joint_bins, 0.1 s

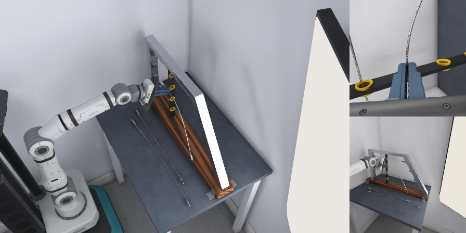R joints -1 -3 86 -1 30 91, 642 3 268, 92 0 -38, -38 0 -92, 2. Torso joints 56. Base. Camera 194 -910 1322, 30 56 -77, 88 -48 -1

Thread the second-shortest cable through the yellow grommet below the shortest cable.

138 129 128 148 128 109 0 128 128 128 128
